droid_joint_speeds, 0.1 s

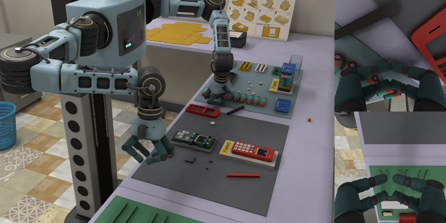R joints 78 91 -84 120 81 -88 29, 372 -418 927, 0 -12 -99, 100 0 0, 7, tips 19 -12 110, 19 12 109, -19 12 109, -19 -12 109. L joints 88 43 -117 108 -101 81 -68, 388 223 805, -11 28 -95, -74 -66 -11, 0, tips 19 8 110, 19 -8 109, -19 -7 108, -19 7 109. Torso joints 690. Base. Camera 713 -1099 1492, -34 81 -48, 92 39 0

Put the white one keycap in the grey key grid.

[0.00, 0.00, 0.00, 0.00, 0.00, 0.00, 0.00, 0.93, 0.000, 0.000, 0.000, 0.000, 0.000, 0.000, 0.000, 0.000, 0.000, 0.000, 0.000, 0.000, 0.17, 0.09, 0.11, 0.15, 0.18, 0.19, 0.06, 1.00, 0.000, 0.000, 0.000, 0.000, 0.000, 0.000, 0.000, 0.000, 0.000, 0.000, 0.000, 0.000, 0.000, 0.000, 0.000, 0.00]
